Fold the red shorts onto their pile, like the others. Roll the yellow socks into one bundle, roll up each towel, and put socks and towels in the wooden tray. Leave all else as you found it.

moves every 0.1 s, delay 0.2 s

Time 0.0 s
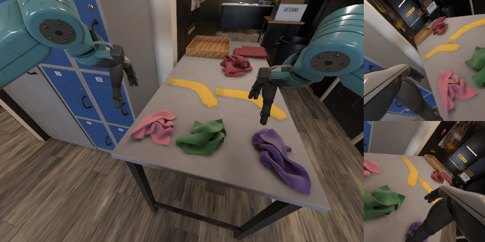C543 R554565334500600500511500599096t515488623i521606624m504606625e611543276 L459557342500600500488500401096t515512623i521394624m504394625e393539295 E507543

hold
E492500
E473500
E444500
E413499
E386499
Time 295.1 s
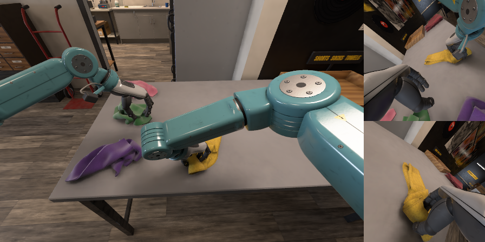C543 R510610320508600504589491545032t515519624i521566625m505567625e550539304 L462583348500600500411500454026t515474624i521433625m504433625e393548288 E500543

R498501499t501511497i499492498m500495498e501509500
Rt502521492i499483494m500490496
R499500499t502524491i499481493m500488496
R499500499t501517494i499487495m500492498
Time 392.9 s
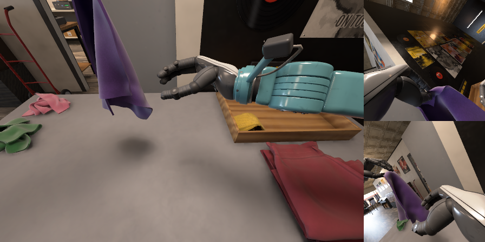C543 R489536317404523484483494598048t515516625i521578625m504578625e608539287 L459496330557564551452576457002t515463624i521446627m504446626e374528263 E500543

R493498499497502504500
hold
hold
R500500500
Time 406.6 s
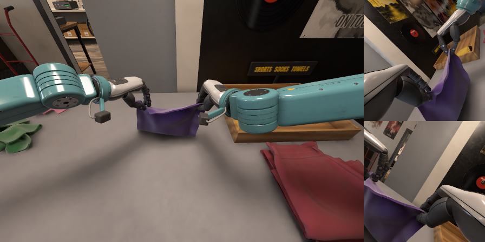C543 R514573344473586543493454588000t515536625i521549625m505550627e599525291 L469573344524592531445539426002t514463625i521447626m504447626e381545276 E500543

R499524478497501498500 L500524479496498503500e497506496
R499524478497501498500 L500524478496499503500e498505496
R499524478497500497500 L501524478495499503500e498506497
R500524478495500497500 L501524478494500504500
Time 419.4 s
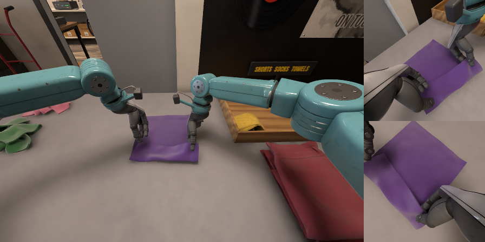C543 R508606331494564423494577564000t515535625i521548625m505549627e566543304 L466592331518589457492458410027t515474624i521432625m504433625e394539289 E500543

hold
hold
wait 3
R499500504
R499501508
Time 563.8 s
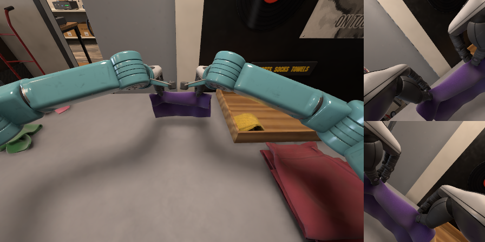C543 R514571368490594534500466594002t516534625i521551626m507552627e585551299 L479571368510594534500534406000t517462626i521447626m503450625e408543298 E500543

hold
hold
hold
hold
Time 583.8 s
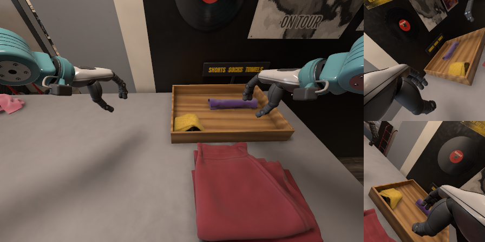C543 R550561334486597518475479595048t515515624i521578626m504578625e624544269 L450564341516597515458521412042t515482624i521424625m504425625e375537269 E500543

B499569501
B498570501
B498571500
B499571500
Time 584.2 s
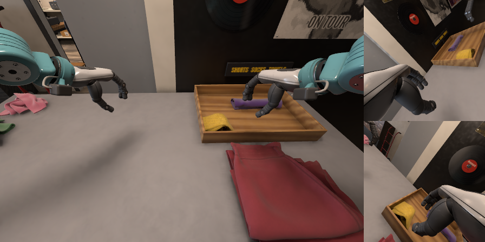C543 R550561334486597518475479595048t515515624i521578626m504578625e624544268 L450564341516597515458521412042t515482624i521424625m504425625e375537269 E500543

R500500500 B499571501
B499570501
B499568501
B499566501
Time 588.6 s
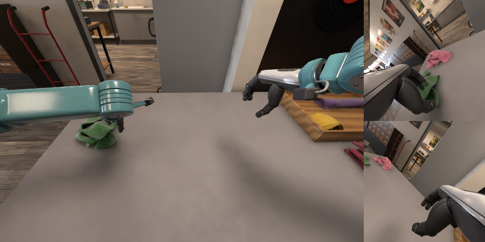C543 R550561334486597518475479595048t515515624i521578626m504578625e624544269 L441589341487599511575517436038t515480624i521427625m504427625e398541292 E500543

L495512500500483500500e513496507
L496512501500483499500e514497507
L496512501500483499500e513498506
L495512500500483499500e513498506
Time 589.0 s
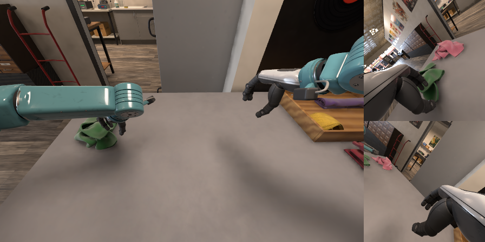C543 R550561334486597518475479595048t515515624i521578626m504578625e624544269 L439595341485599506590516460038t515480624i521427625m504427625e405539296 E500543

L496510500500486500500e510499505
L497507501500490500500e507499503
hold
hold
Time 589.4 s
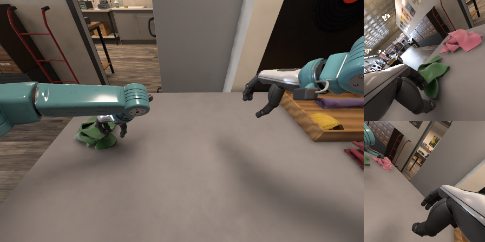C543 R550561334486597518475479595048t515515624i521578626m504578625e624544268 L437599341484599503596516478038t515480624i521427625m504427625e409538298 E500543

L500501499500500500500
hold
hold
L499502500
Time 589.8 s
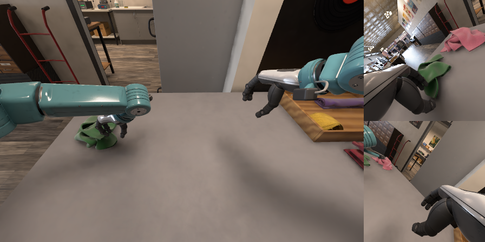C543 R550561334486597518475479595048t515515624i521578626m504578625e624544268 L437600341484599503597516481038t515480624i521427625m504427625e410539298 E500543

L499505501500500499500e500497500
L499509501e500497500
L499511501500500498500e500498500
L498513501
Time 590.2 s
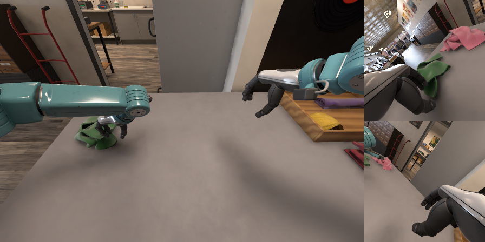C543 R550561334486597518475479595048t515515624i521578626m504578625e624544268 L436602342485599503597515481038t515480624i521427625m504427625e410538298 E500543

L497512501500500499500e500501500
L498511501499500499500e503497501
L499507501500500499500e503496501
L500503500500500499500
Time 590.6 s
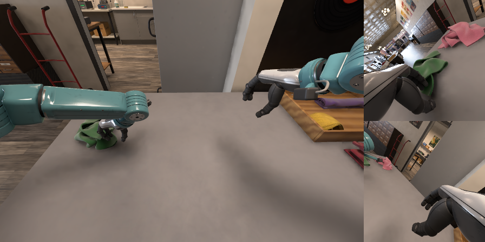C543 R550561334486597518475479595048t515515624i521578626m504578625e624544268 L436607342487599503597513481038t515480624i521427625m504427625e410538298 E500543

hold
hold
hold
L500502500
L500504500500500499500
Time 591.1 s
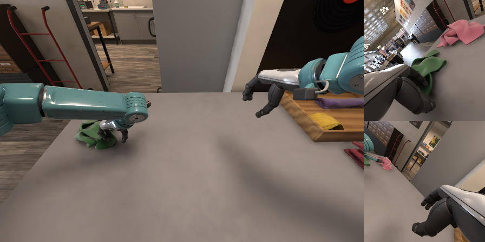C543 R550561334486597518475479595048t515515624i521578626m504578625e624544268 L436608342488599502597512481038t515480624i521427625m504427625e411537298 E500543

L500505500
L500505500500500499500
L500505500
L500504500500500499500
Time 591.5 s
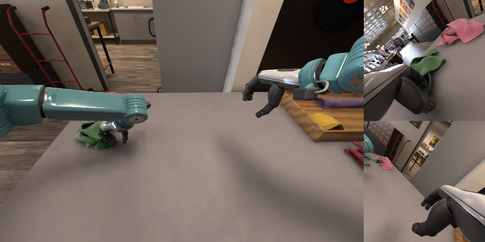C543 R550561334486597518475479595048t515515624i521578626m504578625e624544268 L436610342489599502598511481038t515480624i521427625m504427625e410538298 E500543

L500504500
L500505500500500499500
L500505500
L499504500500500499500
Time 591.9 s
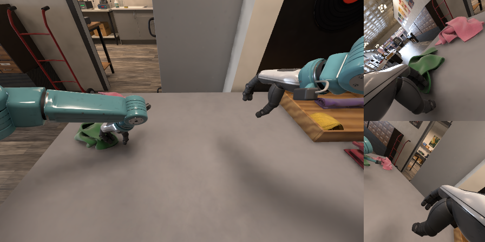C543 R550561334486597518475479595048t515515624i521578626m504578625e624544269 L436612342491600502598510481038t515480624i521427625m504427625e410540298 E500543

hold
L500500500
hold
hold
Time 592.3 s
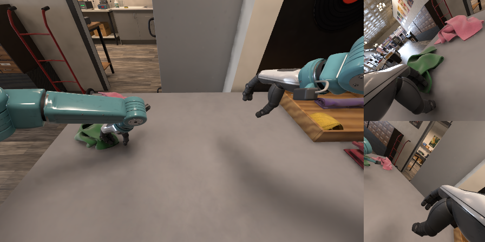C543 R550561334486597518475479595048t515515624i521578626m504578625e624544268 L436613342492600502598509481038t515480624i521427625m504427625e410540298 E500543

Lt500499501
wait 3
L498500500500500501500t500494499i500504500m500504500
L497500501500500502500t500493499i500505500m500505500
L497500501500500502500i500505500m500505500
L497500500500500502500t500496500i500505500m500505500
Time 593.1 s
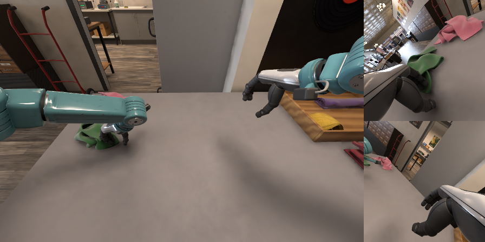C543 R550561334486597518475479595048t515515624i521578626m504578625e624544268 L435613342491600502598509481033t515477625i521429625m504429625e410540298 E500543

L497500500500500502500t500497500i500505500m500505500
L498500501500500502500t500497500i500505500m500505500
L498500501501500502500t500496500i500505500m500505500
L498500500501500502500i500505500m500505500
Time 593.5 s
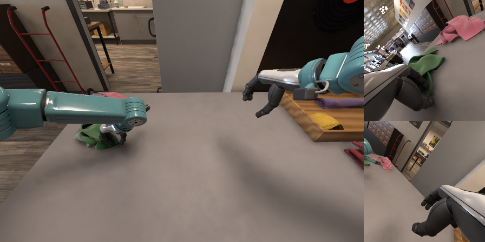C543 R550561334486597518475479595048t515515624i521578626m504578625e624544269 L434613342488599502597512481021t515471624i521435625m504436625e410540298 E500543

L497500500500500502500t500497500i500505500m500505500
L497500500500500502500t500496500i500505500m500505500
L498500500500500502500t500496500i500505500m500505500
L498500500500500502500t500496500i500506500m500505500
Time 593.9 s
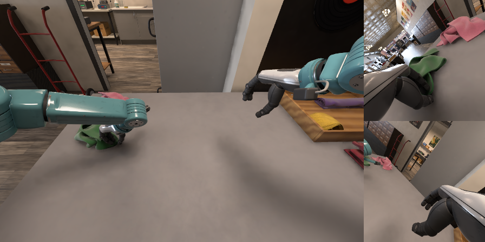C543 R550561334486597518475479595048t515515624i521578626m504578625e624544269 L433613343485599503597515481012t515468624i521440626m504441625e411540299 E500543

Lt500496500i500506500m500505500
Lt500496500i500506499m500505500
Lt500495500i500507499m500506500
Lt500494500
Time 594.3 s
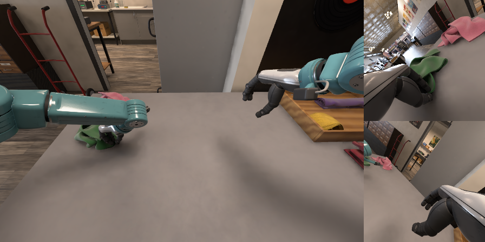C543 R550561334486597518475479595048t515515624i521578626m504578625e624544268 L432613343483598503597517481001t516464625i521447626m504448626e411540299 E500543

Lt500497499i500503499m500502499
Lt501484495i498511496m500506497
Lt502472488i497519491m501510494
Lt504465483i497525488m501512493
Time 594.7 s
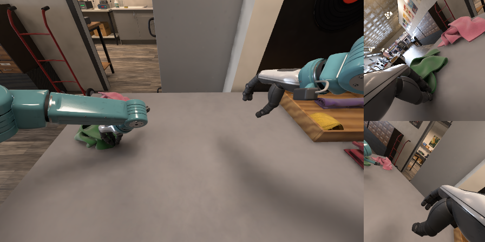C543 R550561334486597518475479595048t515515624i521578626m504578625e624544269 L432613343483598503597517481000t516463625i522448626m504451626e411540299 E500543

hold
hold
Lm500507496
hold
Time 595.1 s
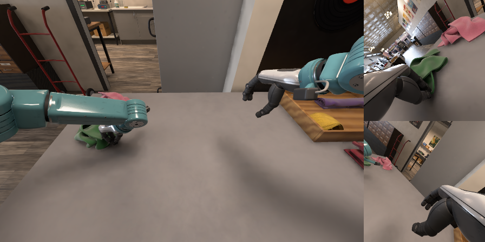C543 R550561334486597518475479595048t515515624i521578626m504578625e624544268 L432613343483598503597517481000t514458624i521451625m505456623e411540299 E500543

Li497521489
hold
Li497521489m501507496
hold
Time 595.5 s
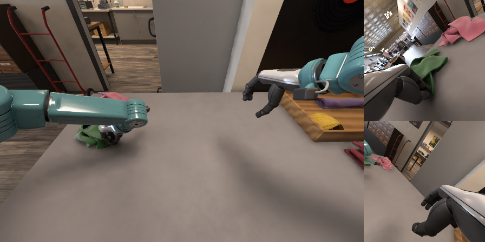C543 R550561334486597518475479595048t515515624i521578626m504578625e624544268 L432613343483598503597517481000t514457623i522452625m504456623e411540299 E500543

L500499501
L502495500500501501500
L505490499501502502500
L508484498501503503500
L510479497501504504500
L511477497502505505500e509482502
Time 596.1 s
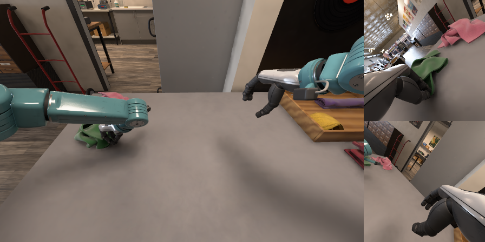C543 R550561334486597518475479595048t515515624i521578626m504578625e624544268 L433610342481598504596519479000t513457623i522452625m504456623e412538299 E500543

L511477497502506504500e511474501
L511477497501507504500e510476500
L510477497501508504500e507477498
L510477496501510503500e505475496
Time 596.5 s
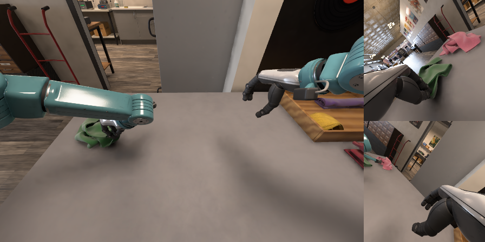C543 R550561334486597518475479595048t515515624i521578626m504578625e624544268 L438600341475597508592526472000t513457623i522452625m504456623e416529299 E500543

L510477496501511503500e503476495
L509477496501512503500e502481495
L509477497501513503500e498482493
L508477497502513503500
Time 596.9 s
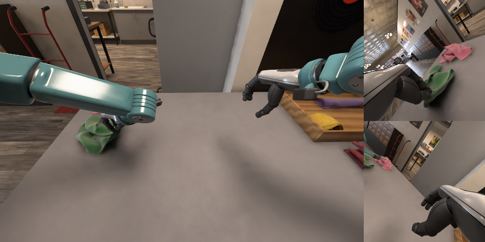C543 R550561334486597518475479595048t515515624i521578626m504578625e624544269 L442589340472595514586531459000t513457623i522452625m504456623e417519297 E500543

L508479496502513503500
L508480497501514502500
L507481497501513501500
L505485497501511501500t506470485m501508496
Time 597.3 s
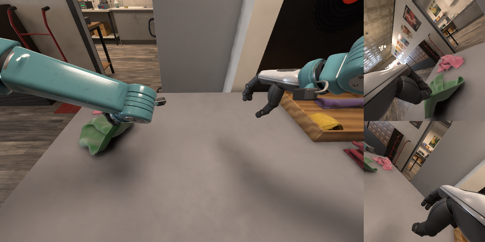C543 R550561334486597518475479595048t515515624i521578626m504578625e624544269 L446580339472593522574536443000t513457623i522452625m504456623e415513294 E500543

L503490498501508501500
L501495500500504501500
hold
Li496522488
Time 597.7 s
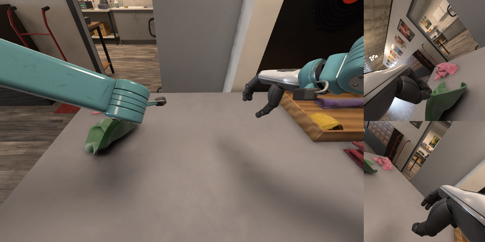C543 R550561334486597518475479595048t515515624i521578626m504578625e624544269 L447574338474593527565538434000t513456623i522452625m504456624e412510292 E500543

hold
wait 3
L501499500500501500500
R500497499501499501500 L502493499501503500500
R500495497502498503500 L504485498502506501500
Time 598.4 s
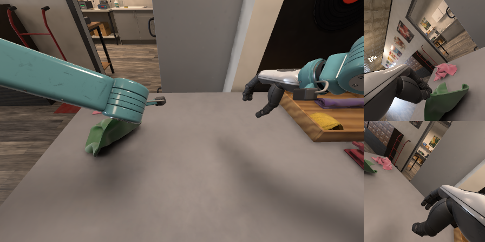C543 R550561334486597518475479595048t515515624i521578626m504578625e624544268 L447574338474593527564538433000t514456624i522452625m505456624e412509291 E500543

R500492495503496504500 L506477497502510502500e494484488
R501490495504495505500 L507471496503513502500e491481484
R500489495505495505500 L507468496503514502500e488483482
R499489495504495505500 L507468496503514502500e486486482
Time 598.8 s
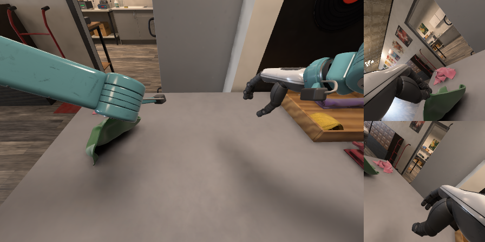C543 R550558332481596520472475593048t515515624i521578626m504578625e626544264 L450566337475591532555541427000t514456624i522452625m505456624e410503287 E500543

R499490496504495506500 L507470497503514502500e486488482
R499490496504495506500 L508470497504515502500
R499491495503495505500 L508471496504515502500
R498492496503495505500 L507471497504514501500i496521489
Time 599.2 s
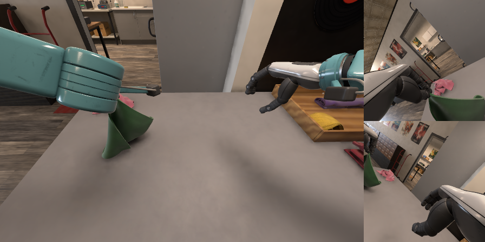C543 R549554331471592525468466588048t515515624i521578626m504578625e629544259 L453553336480589542538546420000t514455623i522452625m504456624e403498279 E500543

R498492497503496505500 L506472498503514501500
R498493496503495505500 L507473498504514500500e483497481
R498493497503495505500 L507474498504514500500e483500483
R498493497502495505500 L507474498504515500500e481508487
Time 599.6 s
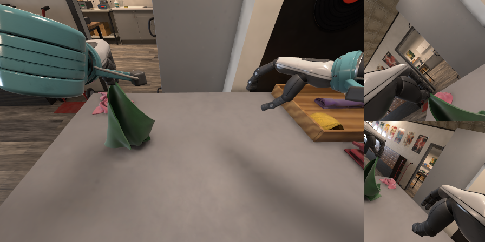C543 R548550329463589527464460584048t515515624i521578626m504578625e630543255 L456540335488586550519551416000t513455623i522452625m504456624e396496271 E500543

R497494497502495504500 L507475498503515499500e480514491
R496495498502495504500 L506476498503514499500
R495495498502495505500 L506476499504514499500
R495495497502496505500 L507475499505514499500
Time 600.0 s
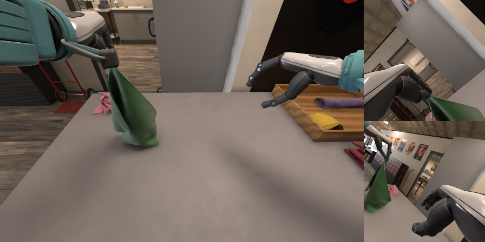C543 R547547328456586527461455580048t515515624i521578626m504578625e631543253 L460530334499583555503555417000t513455623i522452625m504456624e390499267 E500543

R495495497501496504500 L506476498504514499500
R495495498501495504500 L506477498504515499500
R494495498502495504500 L506478499504515499500
R494496499502495504500 L506479499504514499500e491512498
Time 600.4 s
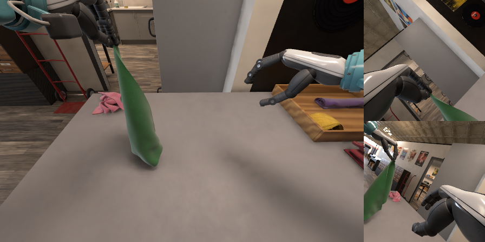C543 R544545326448582526459450576048t515515624i521578626m504578625e631544252 L463519334511580559486560421000t513455623i522452625m504456624e384503263 E500543

R494496498501495504500 L506479500504514498500
R493496499501496504500 L506480500504514498500
R492497499501496503500 L506480500504514498500
R493498499501495503500 L506481500504514498500
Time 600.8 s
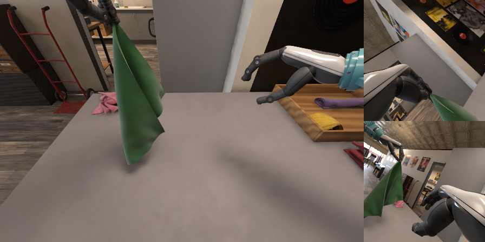C543 R541543326441577523457446572048t515515624i521578626m504578625e631545253 L467509334527575560469566431000t513455623i522452625m504456624e380508261 E500543

R494499499500496503500 L505485500503512498500
R496499499500497502500 L503489500502508498500
L501494500501504499500
R499500500
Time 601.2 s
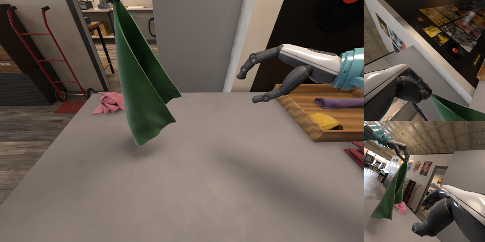C543 R538542325436575520455443569048t515515624i521578626m504578625e630546255 L469501333540572557459570441000t513455623i522452625m504456624e379510261 E500543

hold
hold
hold
hold
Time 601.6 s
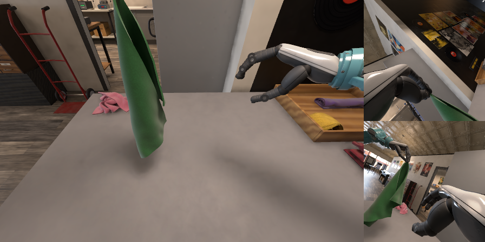C543 R538542325436574520454443568048t515515624i521578626m504578625e630546255 L470500333542571557458570442000t513455623i522452625m504456624e379510261 E500543

hold
hold
hold
hold
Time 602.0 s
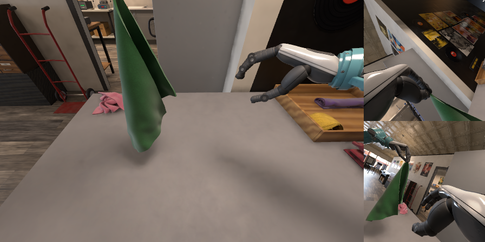C543 R538542325436574520454443568048t515515624i521578626m504578625e630546255 L470500333542571557458570442000t513455623i522452625m504456624e379510261 E500543

hold
hold
hold
hold
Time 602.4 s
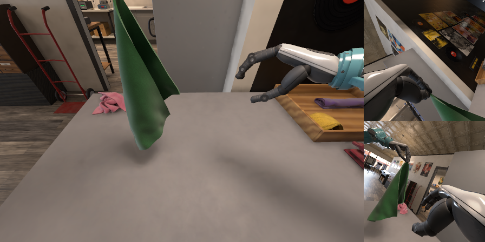C543 R538542325436574520454443568048t515515624i521578626m504578625e630546255 L470500333542571557458570442000t513455623i522452625m504456624e379510261 E500543

hold
hold
hold
hold
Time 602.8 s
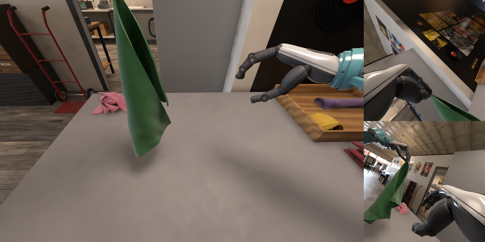C543 R538542325436574520454443568048t515515624i521578626m504578625e630546255 L470500333542571557458570442000t513455623i522452625m504456624e379510261 E500543

hold
hold
hold
hold
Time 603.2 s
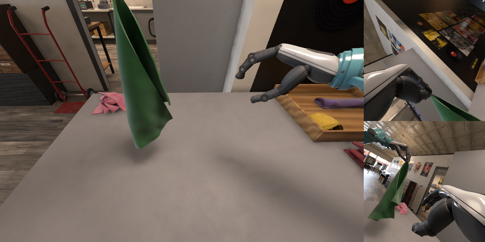C543 R538542325436574520454443568048t515515624i521578626m504578625e630546255 L470500333542571557458570442000t513455623i522452625m504456624e379510261 E500543

hold
hold
hold
hold
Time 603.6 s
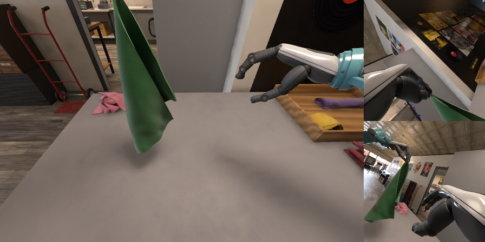C543 R538542325436574520454443568048t515515624i521578626m504578625e630546255 L470500333542571557458570442000t513455623i522452625m504456624e379510261 E500543

hold
hold
hold
hold
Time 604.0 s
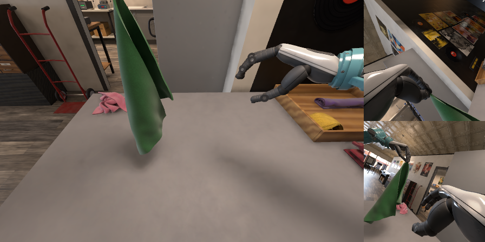C543 R538542325436574520454443568048t515515624i521578626m504578625e630546255 L470500333542571557458570442000t513455623i522452625m504456624e379510261 E500543

hold
hold
hold
hold
